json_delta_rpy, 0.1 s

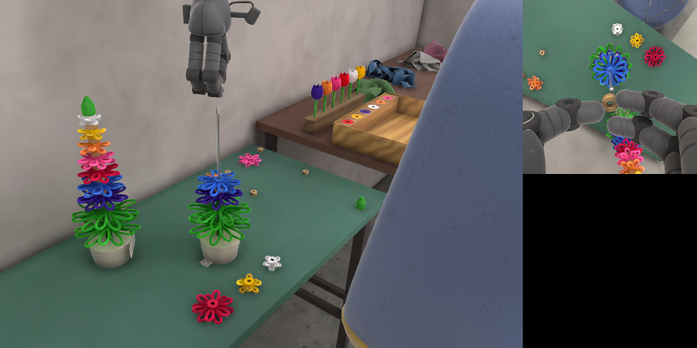R 580 93 384, 0 0 -100, -64 77 0, 6, tips 0 -17 159, 15 15 161, -15 8 159. Camera -119 553 674, 67 -56 -49, -63 -78 3

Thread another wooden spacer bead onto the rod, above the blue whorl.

{"arm": {"grip": 0.00}}
